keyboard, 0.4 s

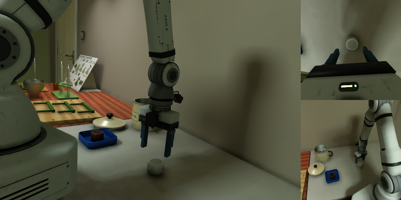R 39 287 638, -1 100 0, 80 1 -60, 76. Base. Camera 370, 2 22 98, 100 -8 0

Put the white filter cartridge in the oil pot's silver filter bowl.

> d1 f6 s1
